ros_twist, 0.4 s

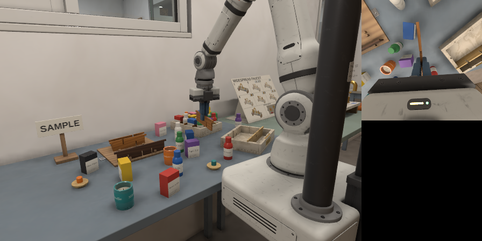R 443 44 142, 5 -1 -100, -22 -98 0, 4. Base. Camera -289 583 368, 83 -49 -25, -51 -86 -3

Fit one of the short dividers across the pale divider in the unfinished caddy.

twist: {linear: {x: -0.100, y: -0.204, z: 0.000}, angular: {x: 0.00, y: -0.04, z: 0.90}}
gripper: {position: 0.000}
cmd_vel: {linear: {x: 0.000, y: 0.000}, angular: {z: 0.000}}
